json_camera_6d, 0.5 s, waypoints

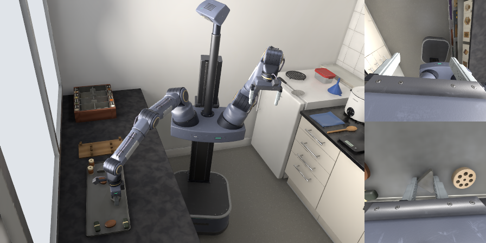R -332 394 1589, -5 83 56, -28 -55 79, 34. L 382 -93 1486, -5 83 56, -100 -5 -1, 110. Base. Camera 1248, 5 -83 -56
{"right": {"position": [-0.332, 0.394, 1.589], "rotation": [-0.959, 0.115, -0.257, -0.277, -0.550, 0.788], "gripper": 0.034}, "left": {"position": [0.382, -0.093, 1.486], "rotation": [-0.023, 0.558, -0.830, -0.999, -0.053, -0.008], "gripper": 0.110}, "base": [0.000, 0.000, 0.000]}

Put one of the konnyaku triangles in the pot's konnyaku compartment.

{"right": {"position": [-0.338, 0.324, 1.580], "rotation": [-0.959, 0.115, -0.258, -0.278, -0.549, 0.788], "gripper": 0.032}, "left": {"position": [0.382, -0.093, 1.486], "rotation": [-0.023, 0.558, -0.830, -0.999, -0.053, -0.008], "gripper": 0.110}, "base": [0.000, 0.000, 0.000]}
